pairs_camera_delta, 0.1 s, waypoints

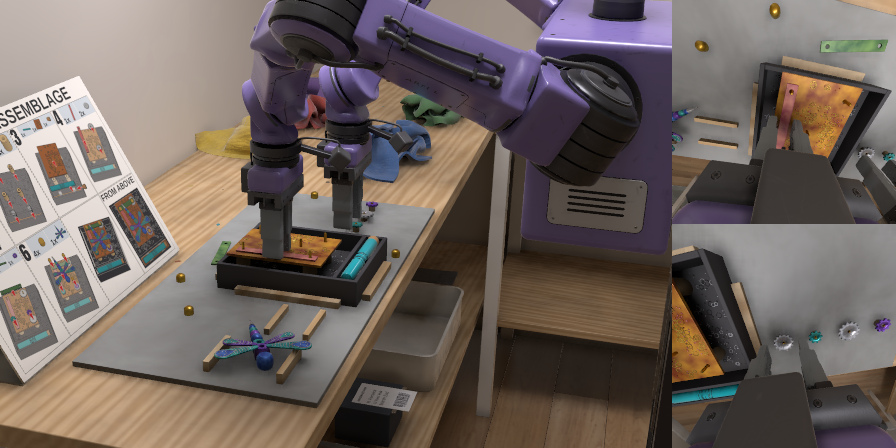R 18 -14 1537, -1 93 37, 30 -35 89, 41. L -83 30 1388, -1 93 36, 28 -34 90, 21. Base. Camera 597, 1 -93 -36

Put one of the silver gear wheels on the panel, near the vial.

R: position x=+0 y=+21 z=+8 rotation rx=+0.0 ry=+0.0 rz=+0.1 | L: position x=-8 y=-26 z=-14 rotation rx=+0.0 ry=+5.2 rz=+2.0 | base forward=+0 left=+0 turn_left=-0.1
